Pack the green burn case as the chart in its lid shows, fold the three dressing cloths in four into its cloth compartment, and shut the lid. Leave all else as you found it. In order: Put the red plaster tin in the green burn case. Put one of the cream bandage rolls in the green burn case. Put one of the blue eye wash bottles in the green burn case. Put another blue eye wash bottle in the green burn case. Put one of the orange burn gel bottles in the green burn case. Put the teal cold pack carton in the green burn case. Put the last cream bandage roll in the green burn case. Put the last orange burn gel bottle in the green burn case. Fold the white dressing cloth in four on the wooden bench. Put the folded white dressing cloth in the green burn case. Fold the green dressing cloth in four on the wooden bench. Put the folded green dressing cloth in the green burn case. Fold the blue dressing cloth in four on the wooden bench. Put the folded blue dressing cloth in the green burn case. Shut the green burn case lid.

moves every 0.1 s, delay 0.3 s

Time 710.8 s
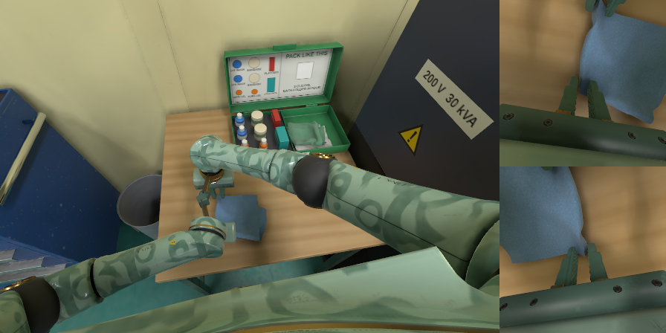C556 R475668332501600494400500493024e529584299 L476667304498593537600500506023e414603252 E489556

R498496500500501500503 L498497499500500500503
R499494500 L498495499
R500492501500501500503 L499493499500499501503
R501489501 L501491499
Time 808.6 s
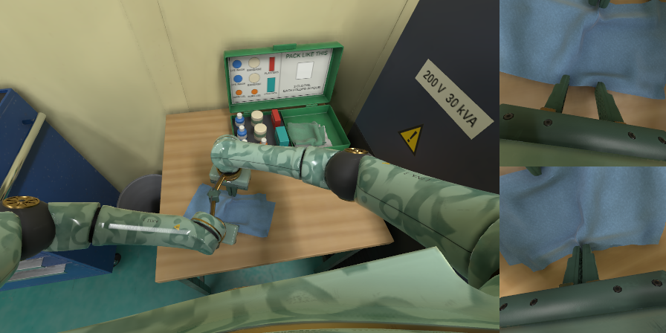C556 R486668335499600499403500523002e546586303 L480670307509593536597500475040e413583277 E489556

R503503499
R502503499
R501504500
R500504500
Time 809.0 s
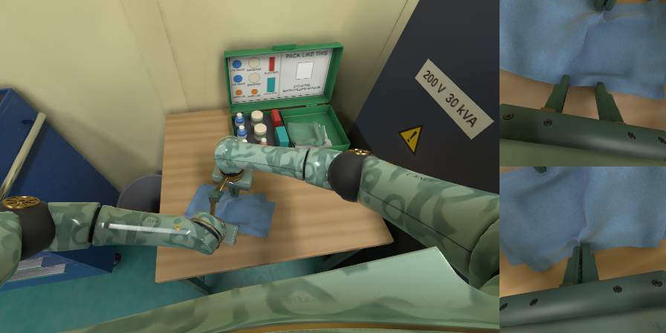C556 R488669334500600499403500523002e547587303 L480670307509593536597500475040e413583277 E489556

R500505499500500500510
R500504499500500500505
R500504500500500500508
hold
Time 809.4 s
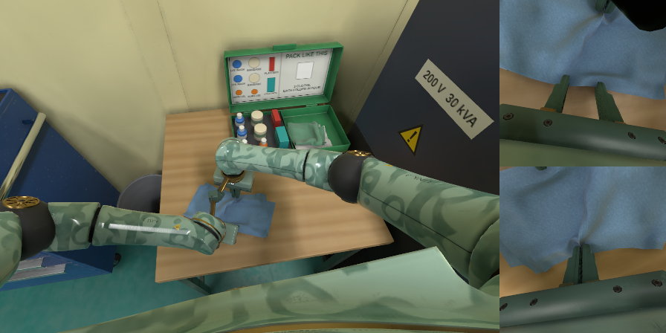C556 R489670334499600499403500523002e547587303 L480670307509593536597500475040e413583277 E489556

R500501500500500500504
hold
R501501500500500500506
hold
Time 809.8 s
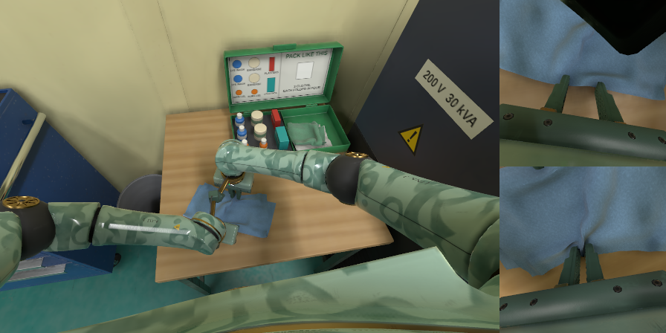C556 R489672334499600499403500523010e546588302 L480670307509593536597500475040e413583277 E489556

R501501499500500499505
hold
R501501500500500500505
hold
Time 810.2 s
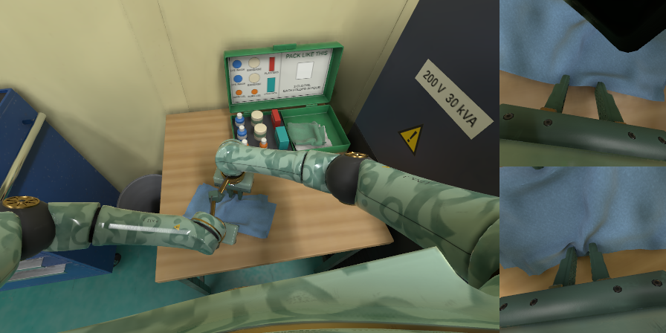C556 R488672334499600499403500523020e546588302 L480670307509593536597500475040e413583277 E489556

R501501500500500500505
hold
R501501500500500500505
hold
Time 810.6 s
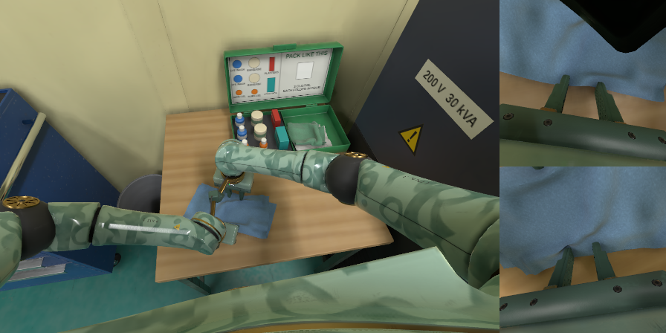C556 R488672334500600499403500523030e546588302 L480670307509593536597500475040e413583277 E489556

hold
hold
hold
hold
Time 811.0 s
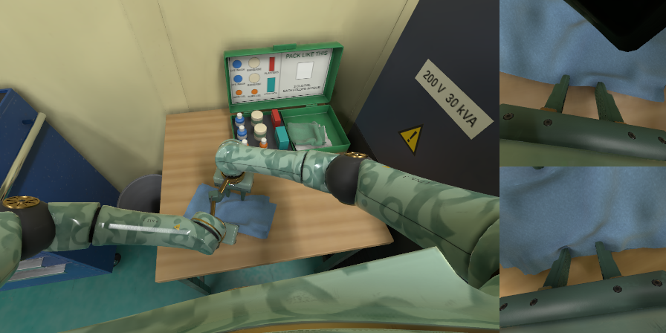C556 R489672334499600498403500523039e546588302 L480670307509593536597500475040e413583277 E489556

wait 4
R501500499
R501499499
hold
R500498499
R499498498
R499498497
R499499497
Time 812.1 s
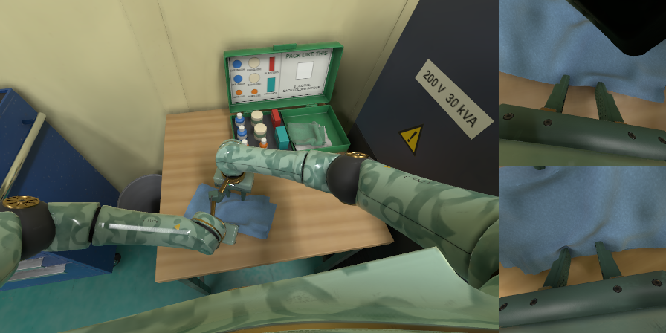C556 R489672334500600498403500523040e546588302 L480670307509593536597500475040e413583277 E489556

R500500497
R500501497
R500501497
R499501498
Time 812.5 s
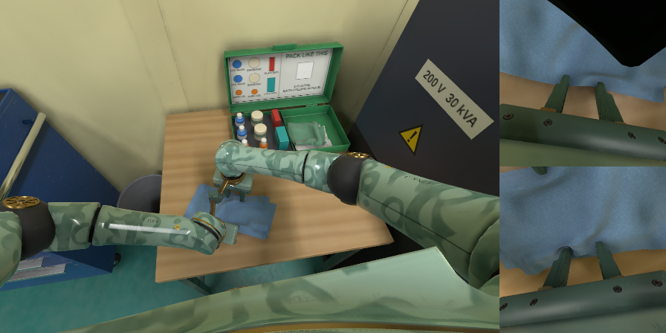C556 R488671333500600499403500523040e547588302 L480670307509593536597500475040e413583277 E489556

R499502499
R499502498
hold
R500502497
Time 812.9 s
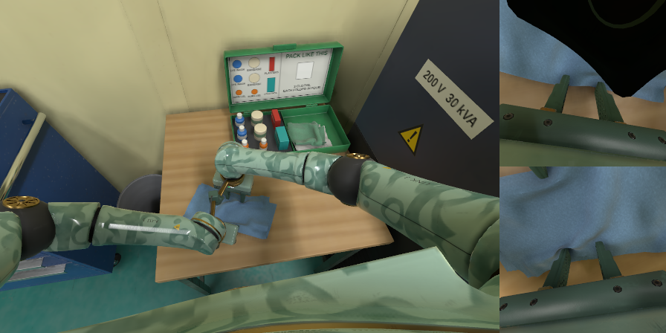C556 R488672332500600499403500523040e547588302 L480670307509593536597500475040e413583277 E489556

R500502496
R500501495
R500501496
R500501496
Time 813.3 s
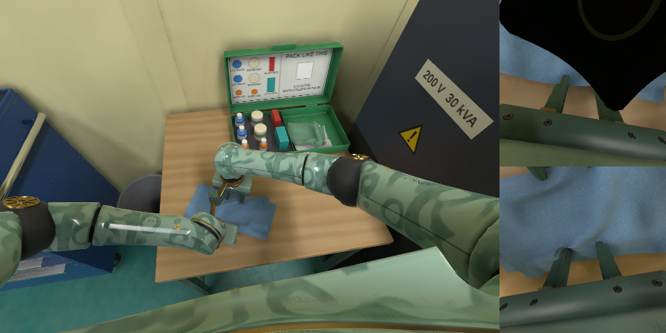C556 R488672332499600499403500523040e547589302 L480670307509593536597500475040e413583277 E489556

hold
R500499497
R500497497
R500495498
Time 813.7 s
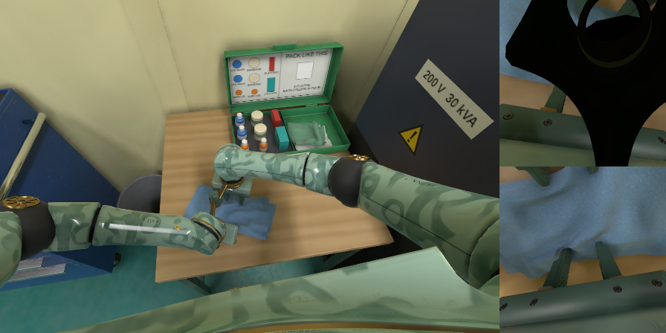C556 R488672331499600499403500523040e547589301 L480670307509593536597500475040e413583277 E489556

R500493500
R500493501
R501494502
R502496504
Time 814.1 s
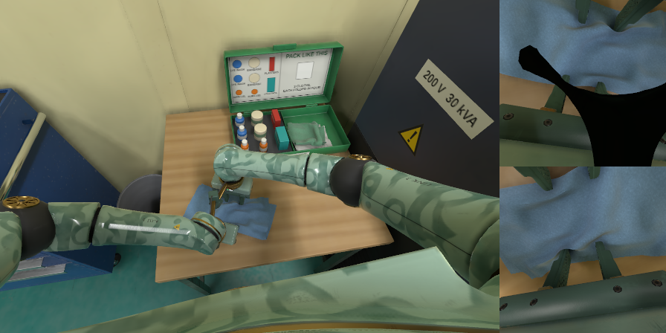C556 R488670330499600498403500523040e548589302 L480670307509593536597500475040e413583277 E489556

R501498506
R501499507
R502499507
R502499507
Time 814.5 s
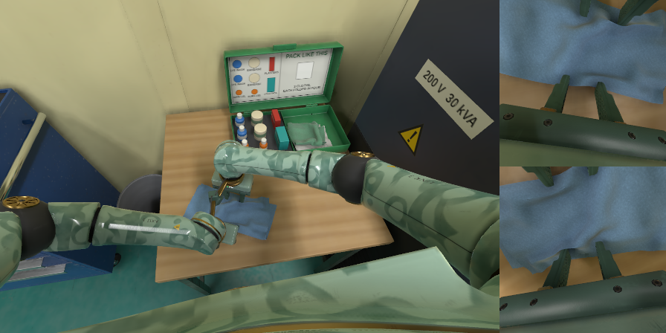C556 R488668331500600498403500523040e549588303 L480670307509593536597500475040e413583277 E489556

R502500508
R502500507
R502499506
R501499504
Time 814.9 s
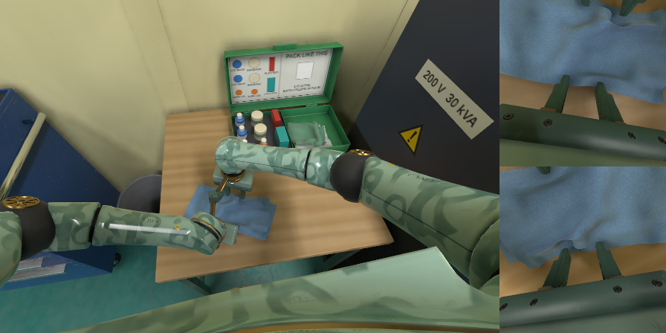C556 R489668334500600498403500523040e548587303 L480670307509593536597500475040e413583277 E489556

R500499503
hold
hold
hold
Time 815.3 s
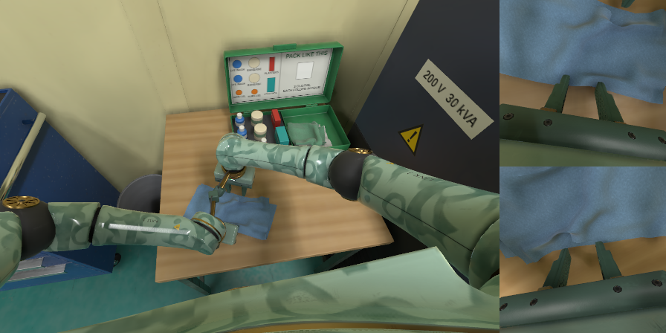C556 R489668337500600498403500523040e547586303 L480670307509593536597500475040e413583277 E489556

L500499500
R500501500500501500500
R500501499500502500500 L500498500
R499501499 L500497500
R499502499499502500500 L500496500
R499502499499502500500 L501497500
R500502499499502500500 L501498501
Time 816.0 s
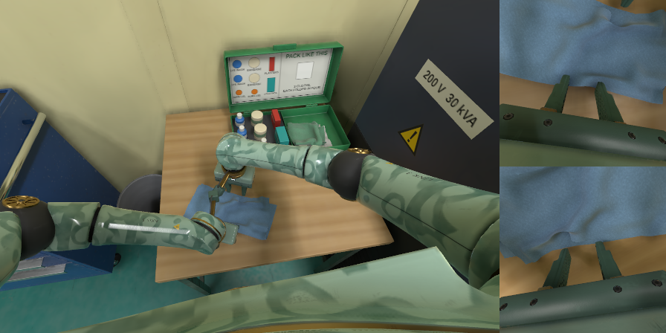C556 R489669337500600498403500525040e547586303 L480670307509593536597500475040e413583277 E489556

R500502499 L501498501
R500503499 L501499501
R500503500 L501500502
R500503500 Le503498503
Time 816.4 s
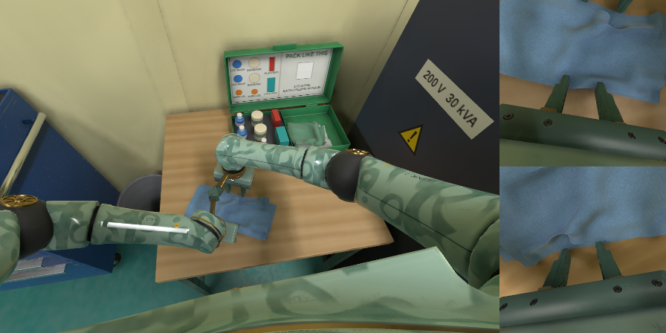C556 R489669337499600497404500527040e546587303 L480669307509593536597500475040e413582278 E489556

R500502500 L500501501
R500502499 L500502500
R500503499 L500503500
R500503500 L500503500
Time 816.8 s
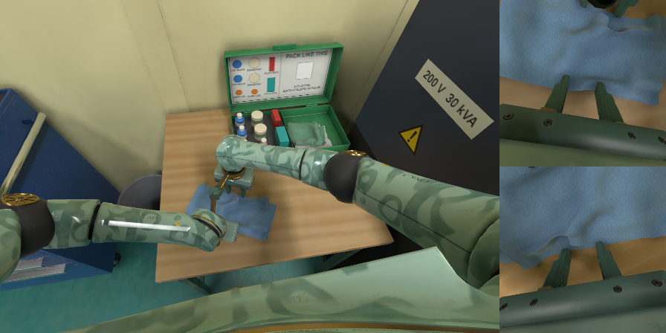C556 R489671337500600497404500528040e545587303 L481669308509593536597500475040e413582278 E489556

R500502500
R500502500 L500502499
hold
R501503499
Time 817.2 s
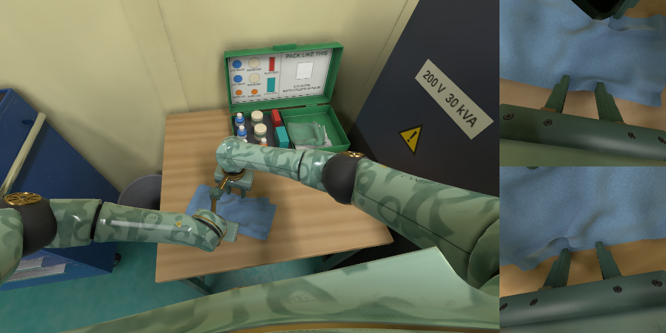C556 R489672337499600497404500527040e544587302 L481670308509593536597500475040e414582278 E489556

hold
hold
R501503499500500500496 L500500500500500500496
hold
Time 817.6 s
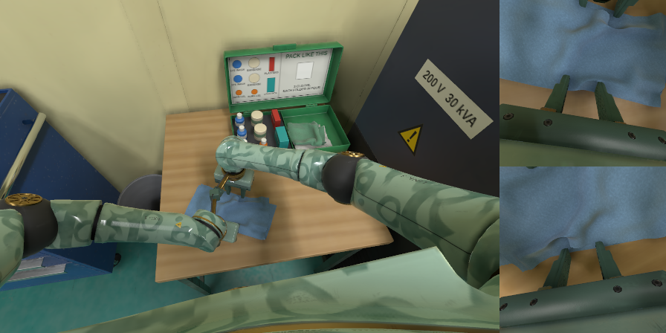C556 R489672337499600497404500527039e544587302 L481670308509593536597500475040e414582278 E489556

hold
L500500500500500500497
hold
hold
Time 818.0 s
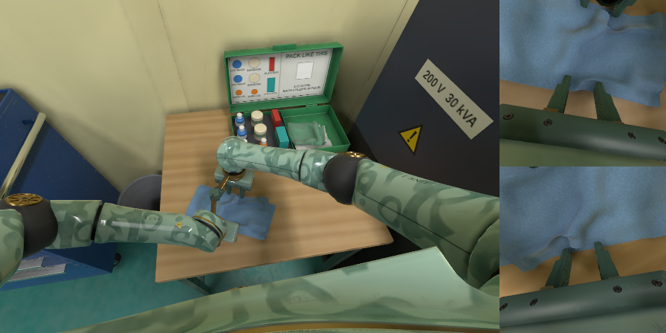C556 R489672337498600497404499527036e545587302 L481670308509593536597500475036e414582278 E489556

R501502499500500499496 L500500500500500500497
hold
R501502500500500499497
hold
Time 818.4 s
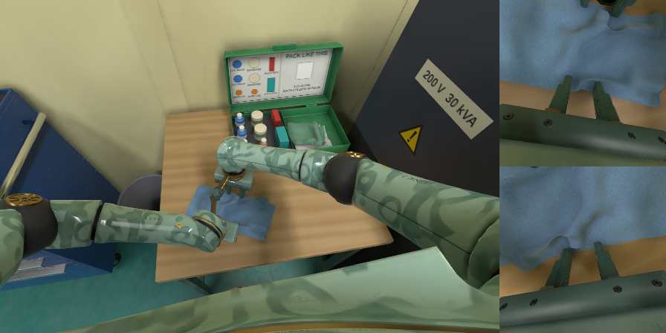C556 R489672337498600497404499527036e545587302 L481670308509593536597500475033e414582278 E489556

R501502499500501499497 L500500500500500500497
hold
L500500500500500500497
hold
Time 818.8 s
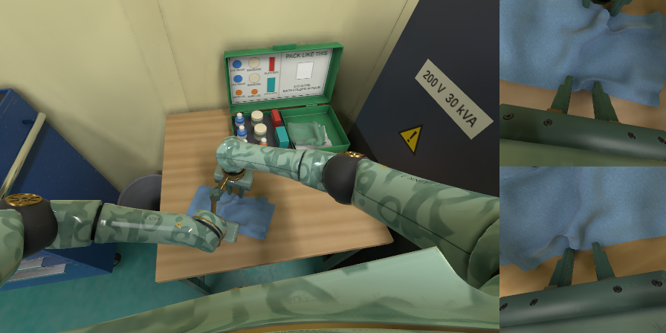C556 R488672337499600497404499527026e544587302 L481670308509593536597500475027e414582278 E489556

R502503499500500499496 L500500500500500500497
hold
hold
hold
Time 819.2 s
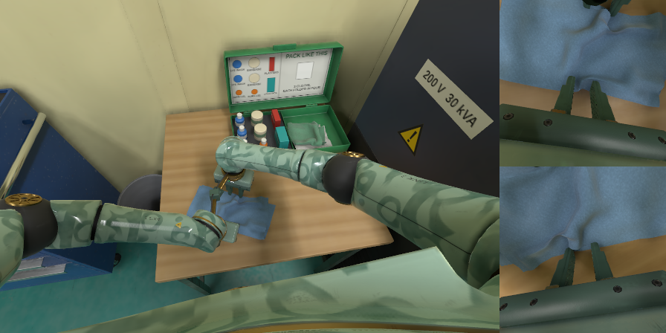C556 R488672337499600498404499528026e544587302 L481670308509593536597500475025e414582278 E489556

R502503499499500500496 L500500500500500500497
hold
R502502499500500499497 L500500500500500500497
hold
R502503500500500499497 L500500500500500500497
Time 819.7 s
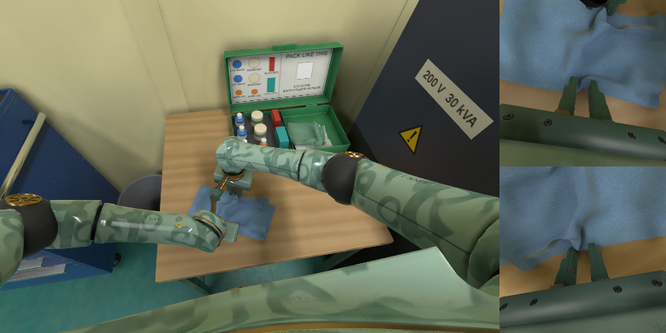C556 R488672337498600497404499528019e544587302 L481670308509593536597500475019e414582278 E489556

hold
hold
hold
hold
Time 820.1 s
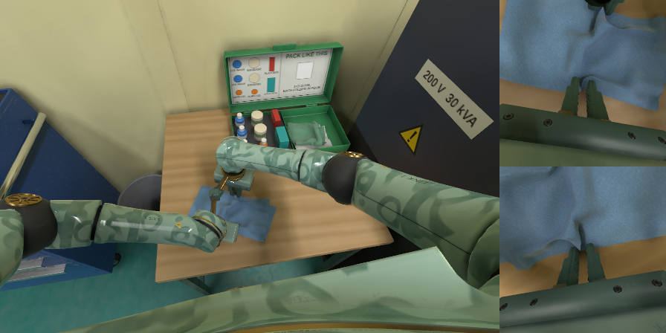C556 R488672337499600497404499528013e544587302 L481670308509593536597500475013e414582278 E489556

R502502499500500499497 L500500500500500500497
R502501499 L500499500
R502501500500500499497 L500499500500500500497
hold
R501501500500500500497
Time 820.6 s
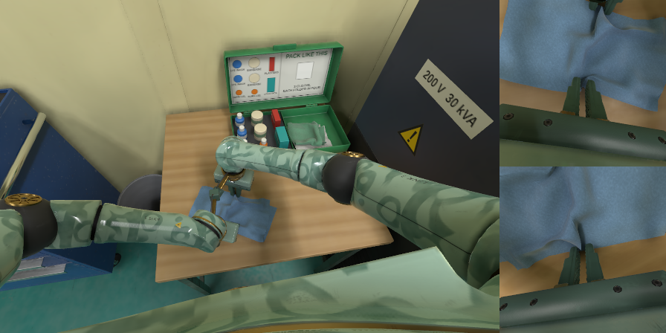C556 R488672337499600497404500528011e544587302 L481670308509593536597500475010e414582278 E489556

hold
hold
hold
hold
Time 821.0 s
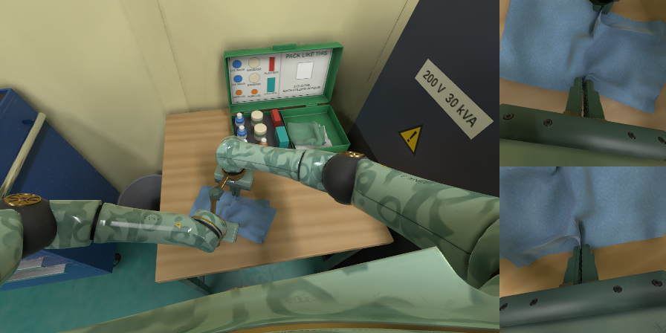C556 R489672337499600497404500528002e544587302 L481670308509593536597500475005e414582278 E489556

R501500499 L500499500
R501499499 L500498500
R500496500 L500495500500500500497
R500493500 L500493500500501500500
R499491500500499500500 L500492500
R500491500 L501491500500501500500
R500491500 L501492500500501500500
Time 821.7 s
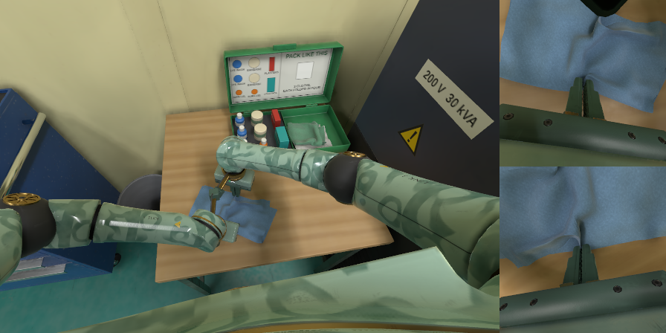C556 R489671336499600497404500528002e545587302 L481669308509593536597500475002e413582278 E489556

R500492500 L500493500500501500507
R499494500 L500495499
R500496500 L500496499
hold
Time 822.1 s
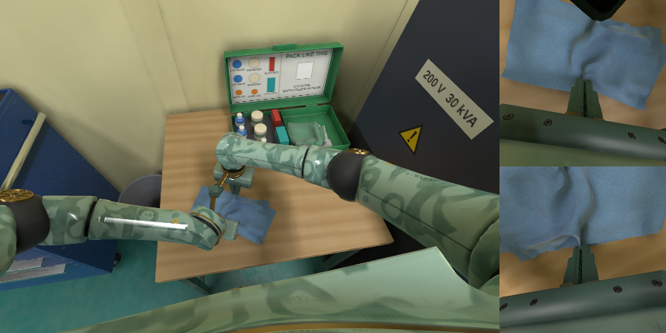C556 R489667336499600497404500527002e547586304 L481665308510593536596500473002e412580279 E489556

hold
hold
hold
hold
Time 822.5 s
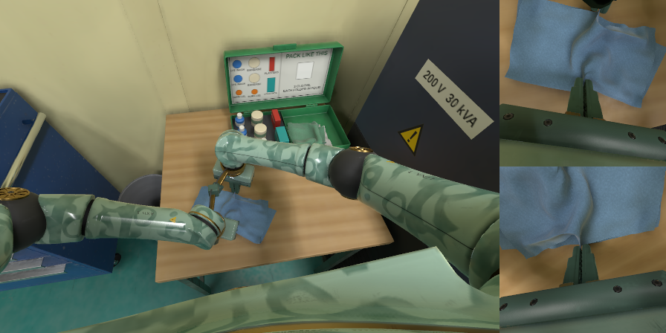C556 R489666337499600497404500527002e547586304 L481664308510593536596500473002e411580279 E489556

R499499498
R499500497 L501500500
R499500496 L500501500
R499501495 L500503500
R498501494 L500503499
R498501493 L500503499
R498501493 L500503499
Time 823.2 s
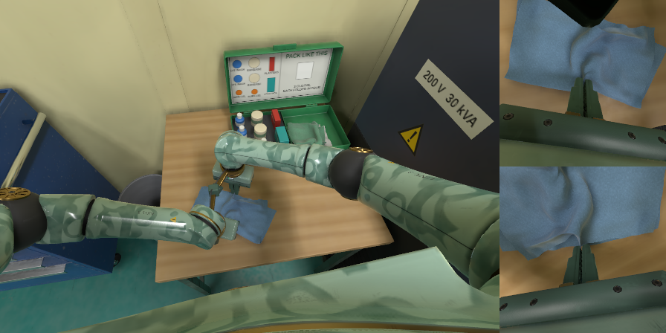C556 R488666336499600497404500527002e547586304 L481664308510593536596500473002e412580279 E489556

R499503493 L500504500
R499505494 L500504500
R499506494 L500503499
R499505495 L500503499
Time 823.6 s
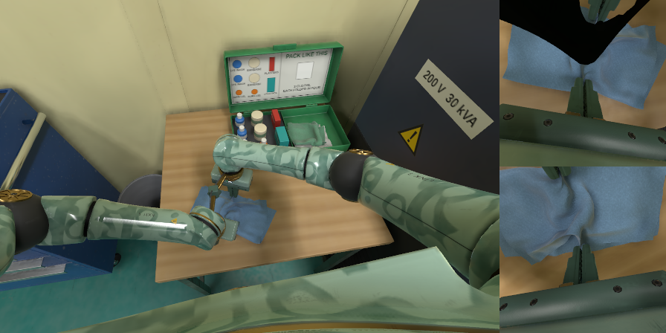C556 R487667333499600497404500527002e548587303 L481666308510593536596500473002e412580279 E489556

R499504496 L500502500e502498502
R499503497 L500502500
R499502498
R500501499
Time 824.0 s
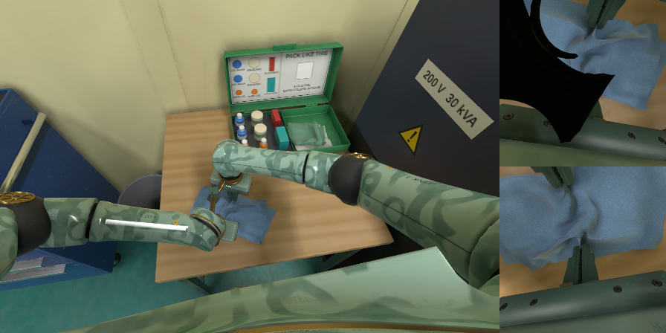C556 R487669331499600497404500527002e547588302 L481668308510593536596500473002e413581278 E489556

hold
hold
hold
R500499500500500500506
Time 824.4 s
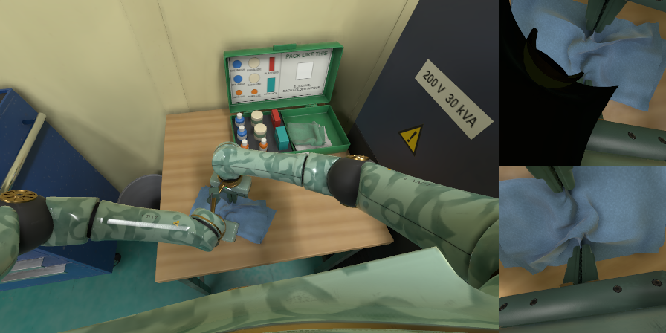C556 R487670330499600497404500527002e547589301 L481668308510593536596500473002e413581279 E489556

hold
R500500500500500500504
hold
R500500499500500500505
hold
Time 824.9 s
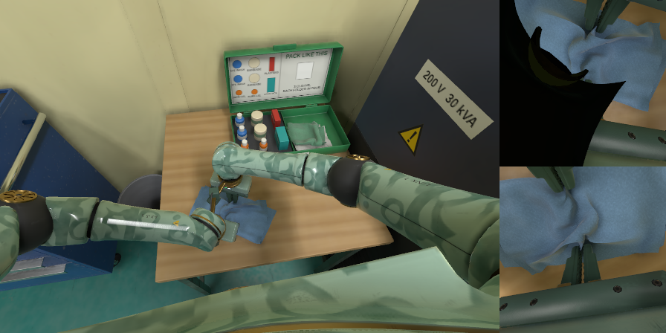C556 R487670330499600497404500527009e547589301 L481668308510593536596500473002e413581279 E489556

R500499500
R501499501
R501499503500500500505
R502500504
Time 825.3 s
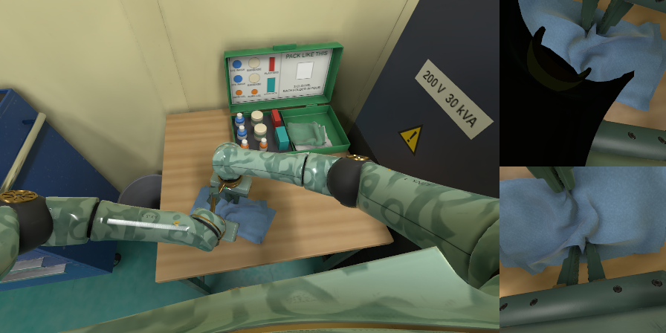C556 R487670330499600497404500527014e547589301 L481668308510593536596500473002e413581279 E489556

R502500505500500500507
R503500506
R503499506500500500507
R503500504
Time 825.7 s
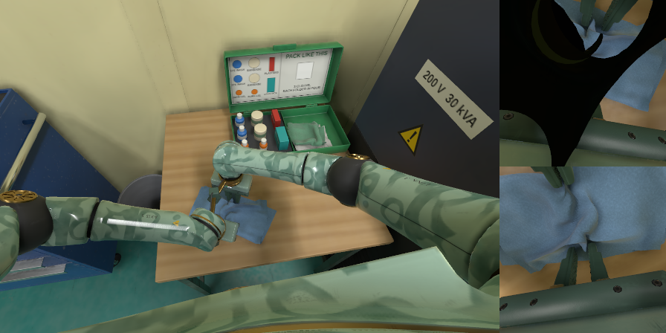C556 R487670331499600497404500527026e547588302 L481668308510593536596500473002e413581279 E489556

R502501503500500500508
R501501502
R501500501
R501500501
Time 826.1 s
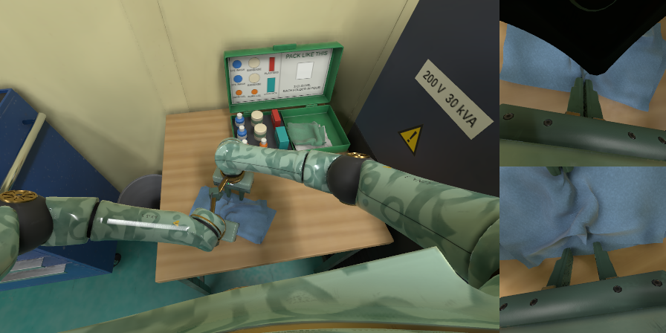C556 R488670334499600497404500527041e546588302 L481668308510593536596500473002e413581279 E489556

hold
R501500500
R501500500
hold
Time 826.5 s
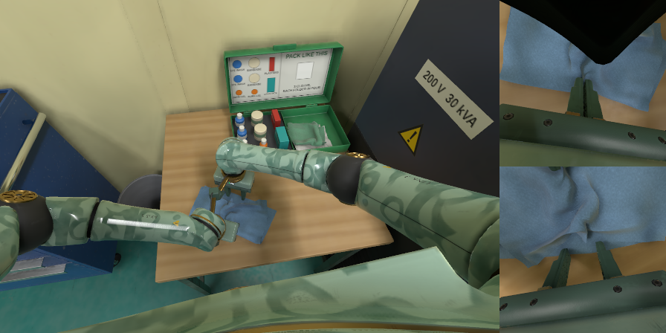C556 R489671334499600497404500527041e546588302 L481668308510593536596500473002e413581279 E489556

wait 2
R500500500501501500500
R501500500501503500500
R502501499501504500500
R502501499501505500500
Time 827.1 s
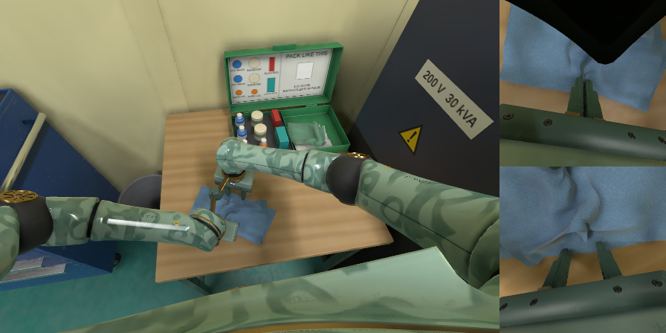C556 R489671334499600497404500527041e546588302 L481668308510593536596500473002e413581279 E489556

R502501500501505500500
R501501500500505499500
R501502500500504499500
R500502499
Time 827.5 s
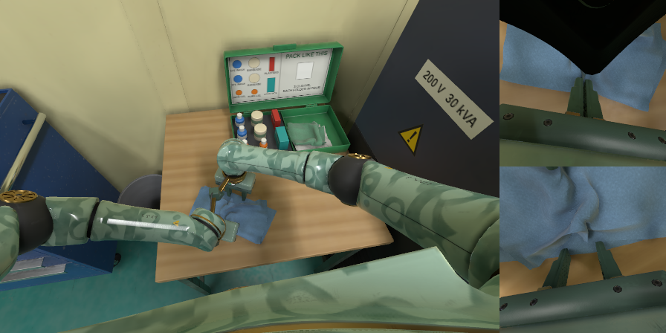C556 R489671334499600498405500532041e547588302 L481668308510593536596500473002e413581279 E489556

R500502499501501500500
hold
R501503500
hold
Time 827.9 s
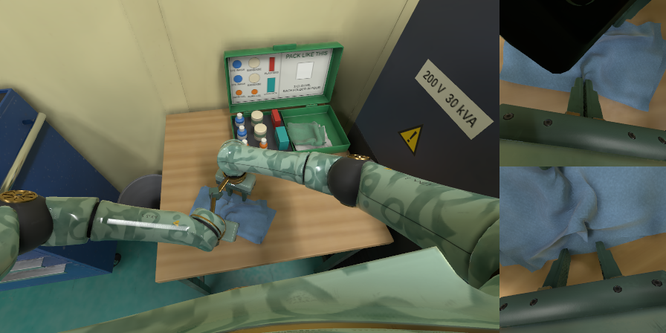C556 R490672334500600499407500537040e547589302 L481668308510593536596500473002e413581279 E489556

hold
R501503499499500500496
hold
R500503499500500500496
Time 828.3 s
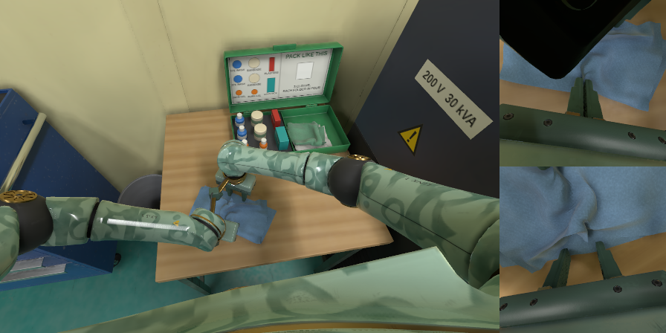C556 R490672335499600499407500538040e547589302 L481668308510593536596500473002e413581279 E489556

R501503500500500500497
hold
hold
R501503499500500499497
